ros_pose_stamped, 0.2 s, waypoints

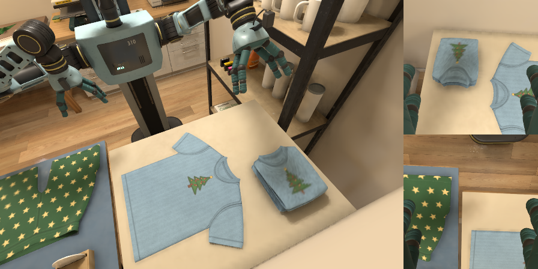R 359 -200 229, 0 0 -100, 0 100 0, 112, tips 19 -66 131, 19 66 131, -19 66 131, -19 -66 131. L 677 271 340, 67 0 -75, 0 -100 0, 112, tips 19 66 131, 19 -66 131, -19 -66 131, -19 66 131. Base. Camera 986 -22 643, -58 22 -78, 43 90 -7
right_pose: {position: {x: 0.3594, y: -0.1999, z: 0.2286}, orientation: {x: 0.000, y: -1.000, z: 0.000, w: 0.001}}
right_gripper: {position: 0.1117}
right_thumb: {thumb_x: 0.0186, thumb_y: -0.0658, thumb_z: 0.1312}
right_index: {index_x: 0.0186, index_y: 0.0657, index_z: 0.1312}
right_middle: {middle_x: -0.0186, middle_y: 0.0657, middle_z: 0.1312}
right_ring: {ring_x: -0.0186, ring_y: -0.0657, ring_z: 0.1312}
left_pose: {position: {x: 0.6772, y: 0.2713, z: 0.3404}, orientation: {x: 0.934, y: 0.002, z: 0.357, w: 0.000}}
left_gripper: {position: 0.1117}
left_thumb: {thumb_x: 0.0186, thumb_y: 0.0661, thumb_z: 0.1310}
left_index: {index_x: 0.0186, index_y: -0.0661, index_z: 0.1310}
left_middle: {middle_x: -0.0186, middle_y: -0.0661, middle_z: 0.1310}
left_ring: {ring_x: -0.0186, ring_y: 0.0661, ring_z: 0.1310}
base: {forward: 0.0000, left: 0.0000, turn_left: 0.000}

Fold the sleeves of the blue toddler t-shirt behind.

right_pose: {position: {x: 0.3596, y: -0.2001, z: 0.2285}, orientation: {x: 0.000, y: -1.000, z: 0.000, w: 0.000}}
left_pose: {position: {x: 0.6642, y: 0.2714, z: 0.3406}, orientation: {x: 0.934, y: 0.002, z: 0.357, w: 0.000}}
base: {forward: 0.0110, left: 0.0000, turn_left: 0.000}
